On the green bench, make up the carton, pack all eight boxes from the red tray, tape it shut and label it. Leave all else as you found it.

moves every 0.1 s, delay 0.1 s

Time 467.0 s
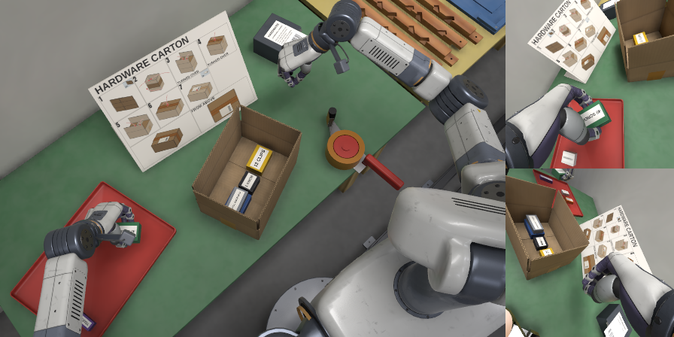C568 R522750410504600500401504490000t515542623i522551626m504550625r487551622l472553610e612724379 L419762315513598486499486401040t515482624i523427625m506427625r490459557l479460552e423690220

L540477529500470500500
L545482533500473500500r500498499l500499499
L551488539500476500500
L557494544500479499500
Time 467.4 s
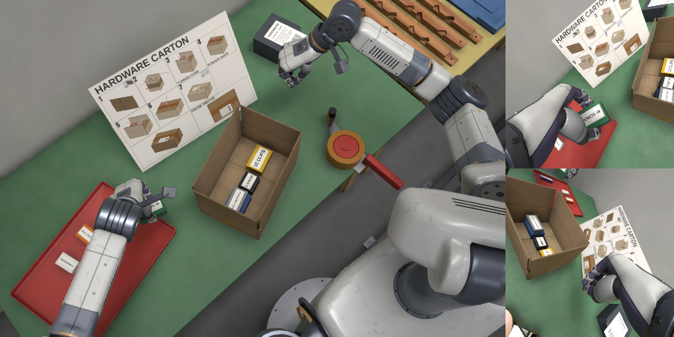C568 R522749410504600500401504490000t515542623i522551626m504550625r487551622l472553610e612724379 L437751328518598494545486412040t515482624i523427625m506427625r490458556l478459551e421687229

L560497545500481499500
L560499544500482500500e510498585
L561499544500482500500e518497586
L560498544500483500500e530499587
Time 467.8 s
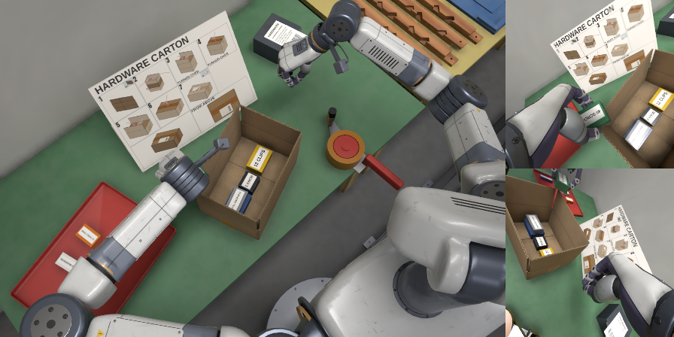C568 R521750411504600500401504490000t515542623i522551626m504550625r487551622l472553610e611724379 L462749346520598499568486428040t515482624i523427625m506427625r490457556l478458551e421687261

Re500500499 L561499544500483500500e538501582
L557500540501484500500e542503571
L548500534500487500500e541503555
L534498525500490500500
